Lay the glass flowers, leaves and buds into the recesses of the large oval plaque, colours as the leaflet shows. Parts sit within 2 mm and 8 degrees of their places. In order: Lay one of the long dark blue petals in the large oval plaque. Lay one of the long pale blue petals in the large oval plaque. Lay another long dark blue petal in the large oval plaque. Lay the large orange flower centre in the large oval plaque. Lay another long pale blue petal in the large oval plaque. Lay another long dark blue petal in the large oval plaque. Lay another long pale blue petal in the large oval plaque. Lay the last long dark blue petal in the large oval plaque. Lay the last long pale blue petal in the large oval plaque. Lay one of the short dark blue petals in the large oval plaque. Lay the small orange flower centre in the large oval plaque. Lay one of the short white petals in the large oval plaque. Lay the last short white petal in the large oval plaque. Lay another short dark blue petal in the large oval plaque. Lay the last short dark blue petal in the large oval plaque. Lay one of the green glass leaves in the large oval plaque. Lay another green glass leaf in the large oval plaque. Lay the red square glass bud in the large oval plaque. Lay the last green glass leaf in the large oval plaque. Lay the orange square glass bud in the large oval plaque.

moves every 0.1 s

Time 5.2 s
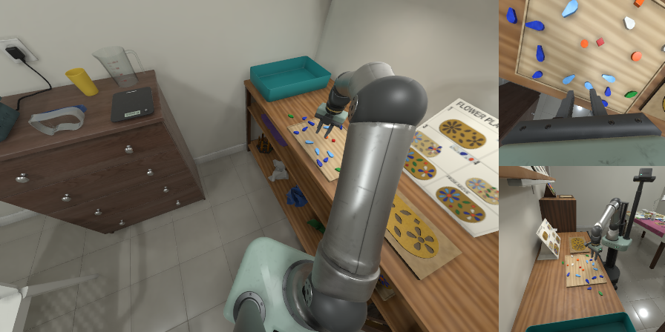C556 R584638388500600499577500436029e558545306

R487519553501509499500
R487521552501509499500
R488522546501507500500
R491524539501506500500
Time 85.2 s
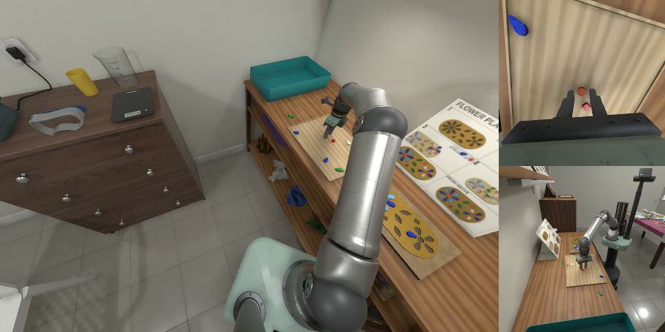C556 R602655402500600500575500567029e577568320

hold
hold
hold
R500502500500506500500
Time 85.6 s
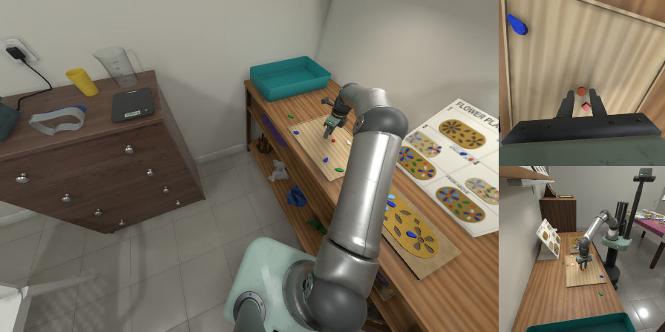C556 R603655401500600500575500566029e577568319

R500504499500511500500
R500507499500508500500
R501507499
R500505500
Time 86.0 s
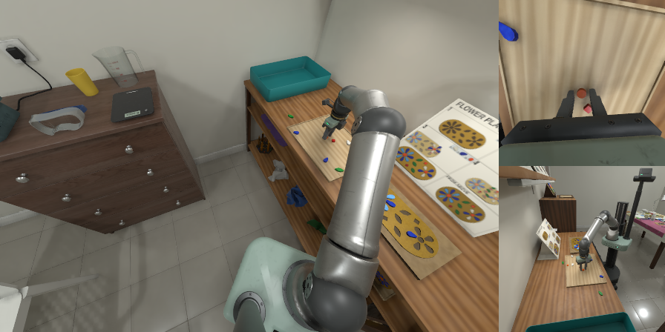C556 R603658401500600500581500558029e576569320

hold
R500500500
R500500499500500500496
hold
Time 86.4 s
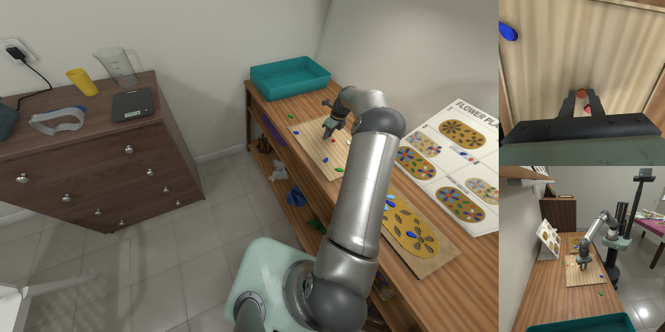C556 R603658401500600500581500558025e576569320

R500500500500500500496
hold
R500500500500500500496
hold
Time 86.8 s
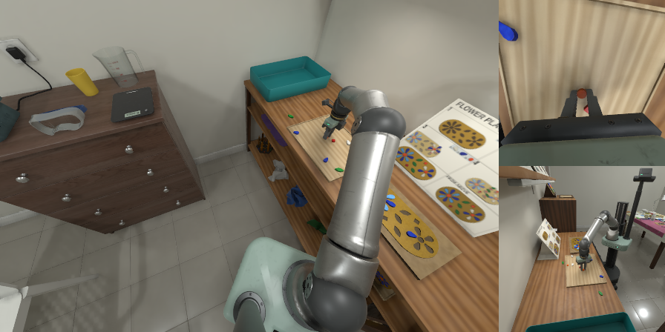C556 R603658401500600500581500558018e576569320

R500500500500500500496
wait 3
R500494500
R501488499
R503484492
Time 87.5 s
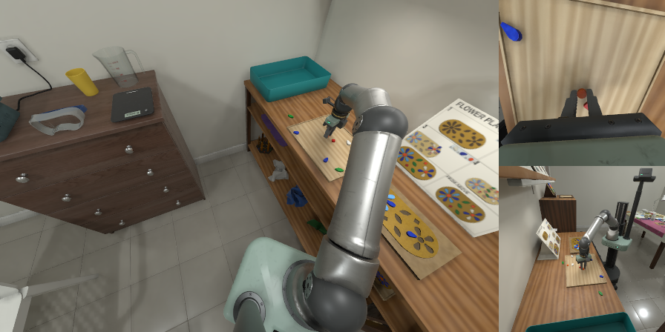C556 R603655400500600500581500558018e576568319

R507485483
R512486471
R517488460
R520490451
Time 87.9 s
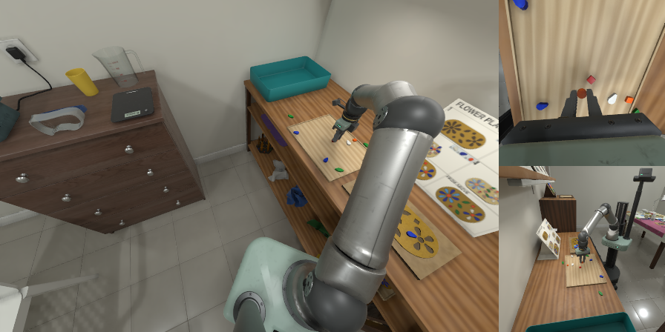C556 R609649386500600501581499558018e578556310

R521492447
R521493446
R521494446499501500500
R522496446
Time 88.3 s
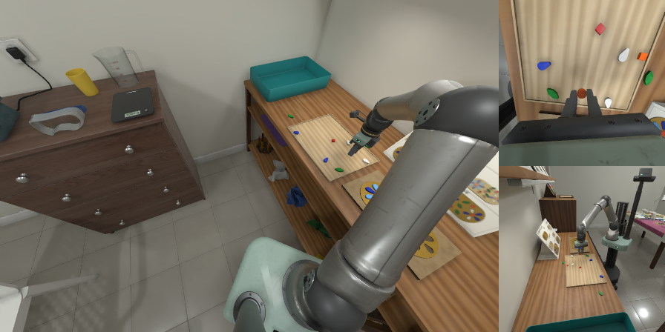C556 R617647365500600501582499558018e580542295

R522497447e501481472
R522497447e500483472
R521498447
R522499445
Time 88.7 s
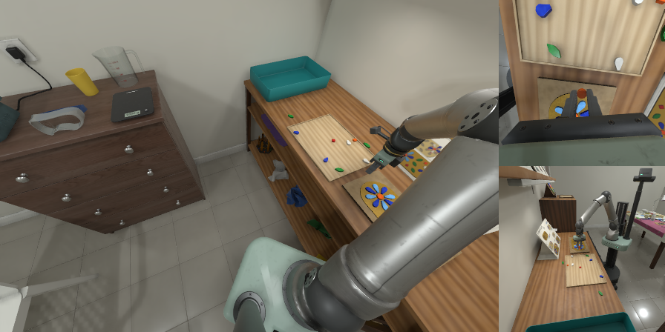C556 R628645338500600500582499557018e581535282

R521499446500501500500
R521500446
R522501447
R522502447
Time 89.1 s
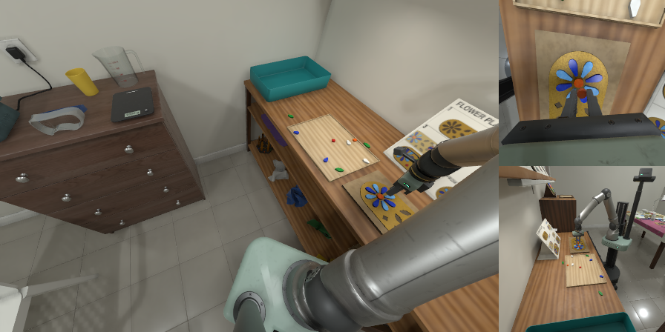C556 R638645314500600501582499557018e582530271

R522502446
R522503446499501500500
R521505447
R520507450
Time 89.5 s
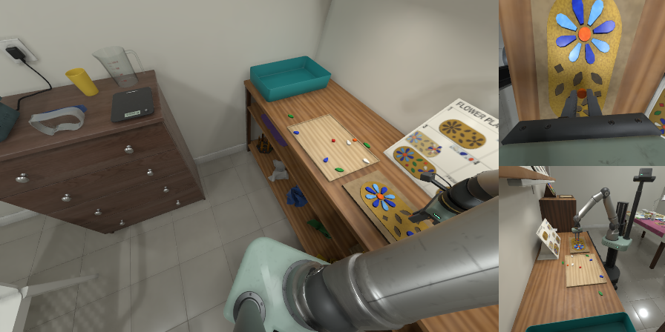C556 R647647290500600500583500556018e585529262

R518509455
R513512467
R508513479
R504511490
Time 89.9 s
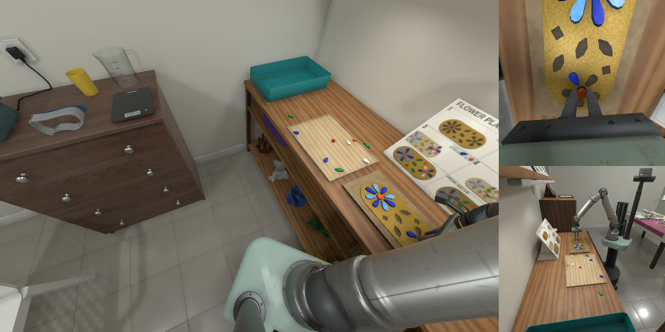C556 R652653277500600500583500556018e590530258

R501508498
R500504500
R500503500
hold
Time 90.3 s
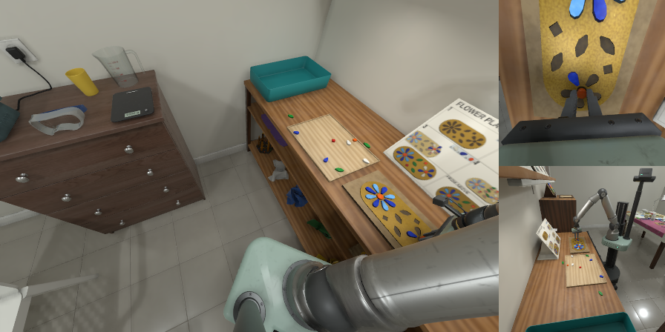C556 R652654277500600500583500556018e592531258

hold
hold
R500502500
R500505500
R500506500
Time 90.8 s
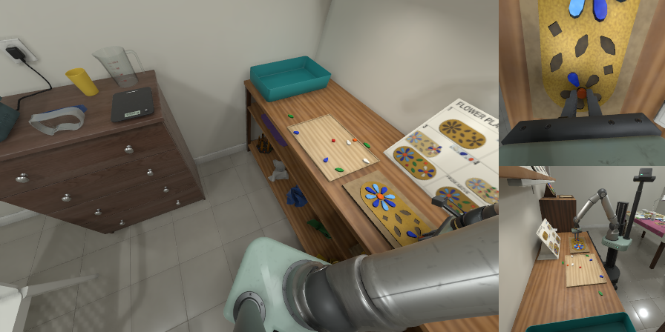C556 R652656277500600500583500556018e593531259

R500505500
R500503500
hold
hold
R500500500500500500510
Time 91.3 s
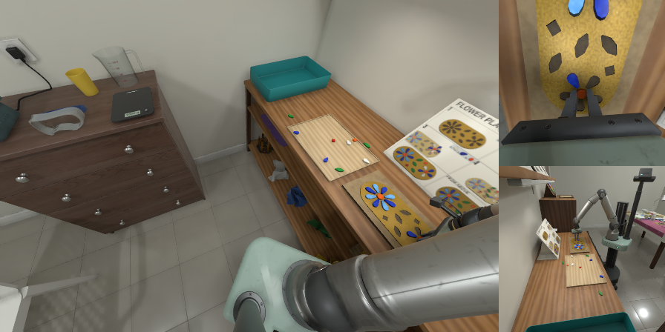C556 R652657277500600500583500556018e593532259

R500500500500500500506
hold
hold
hold
hold
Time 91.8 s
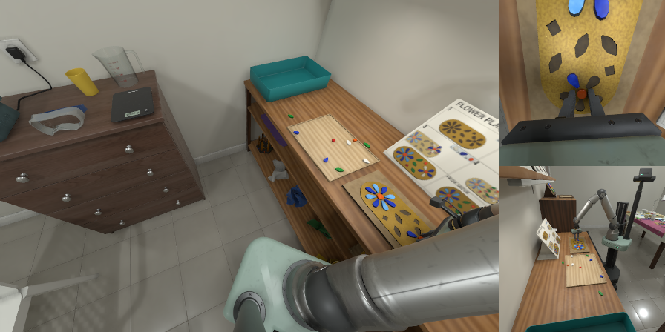C556 R652657277500600500583500556024e593532259

R500495501
R500489502500500500505
R498484509
R497483520
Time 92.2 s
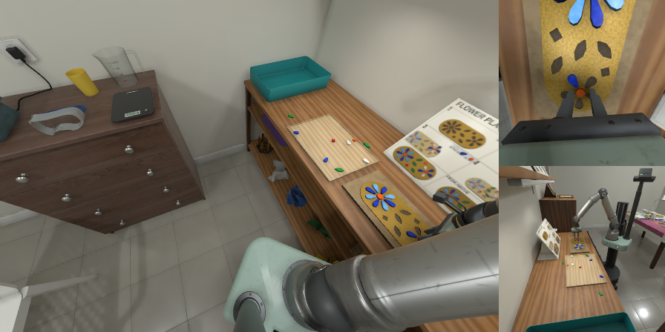C556 R652653279500600500583500556029e591530259

R494484536
R492487549
R491491557
R491494559500499500500
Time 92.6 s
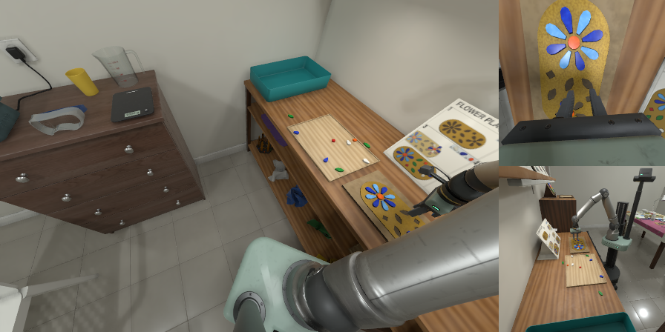C556 R648646302500600500583500556029e588530265

R490497560
R490499561
R490500561501499500500
R490502561
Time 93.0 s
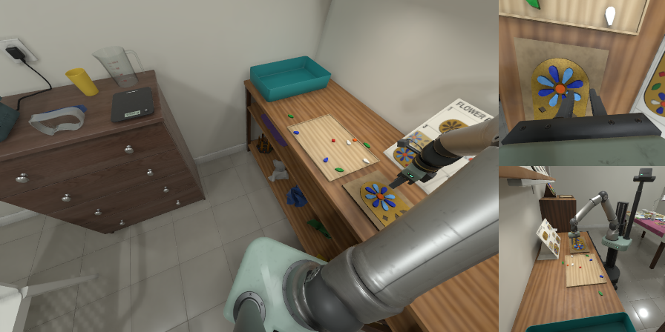C556 R644646329500600500582500557029e589535277

R490504561500499500500
R490507560
R491510556e502524534
R492512550501499500500e501525532
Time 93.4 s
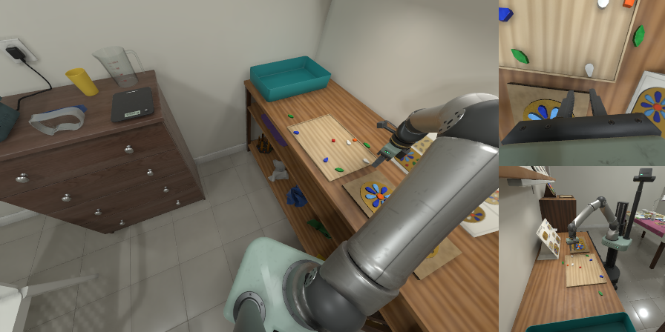C556 R640649352500600499582500558029e590545292

R494514537
R497515522
R499512510
R500507503
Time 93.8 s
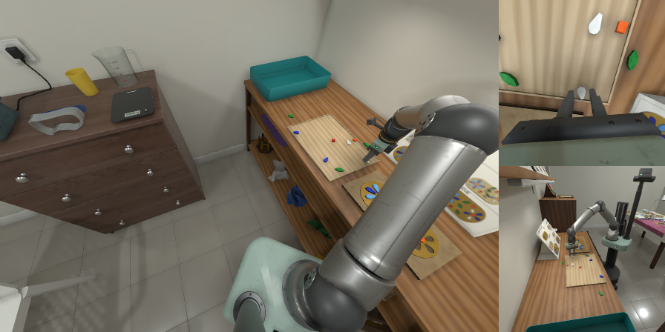C556 R638655364500600500581500559029e591552300

hold
hold
hold
R500505499
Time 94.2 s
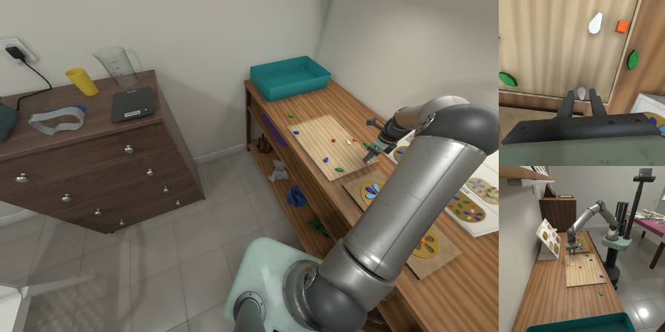C556 R639655363500600500581500559029e591553300

R500510499500500500496
R500508499
R500502500500500500496
R500500500
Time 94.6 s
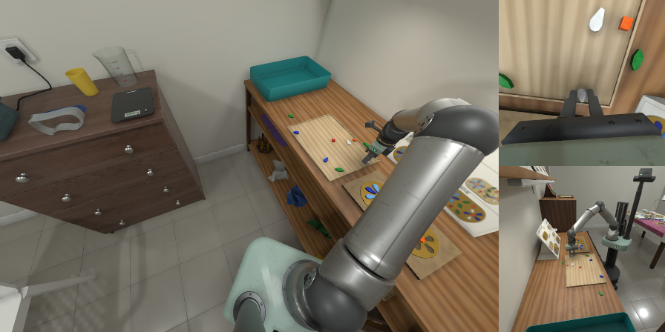C556 R639658363500600500581500559021e592554300

R500500500500500500496
hold
R500500500500500500496
hold
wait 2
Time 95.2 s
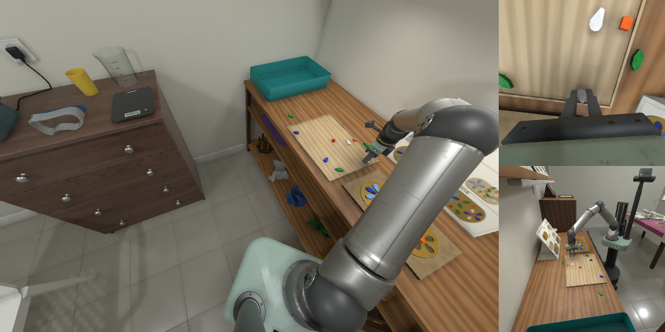C556 R639658363500600500581500559018e592554300

R500494500
R500487499
R501483492500502500500
R503483483500506500500
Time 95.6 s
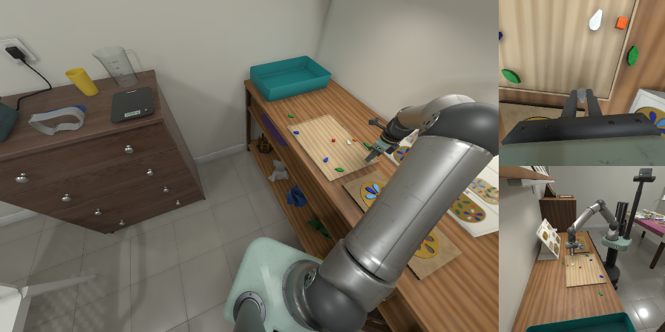C556 R639653362500600500582500558018e591551298

R506485469500510500500
R509487457500513500500
R511489449500516501500
R511492447499517501500
